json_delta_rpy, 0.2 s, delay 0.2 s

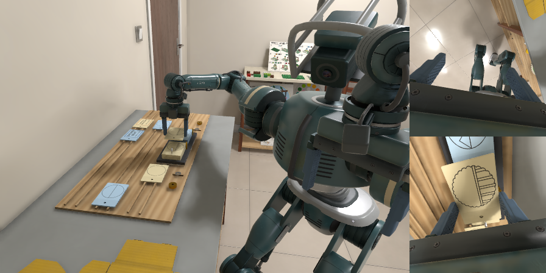R 202 -517 98, 1 0 -100, -72 69 0, 73. L 357 215 309, 0 0 -100, 0 -100 0, 110. Base. Camera 717 336 560, -55 -71 -43, -79 61 2

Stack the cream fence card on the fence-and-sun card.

{"right": {"position": {"x": 7.0, "y": 7.5, "z": -7.2}, "grip": 0.57}}
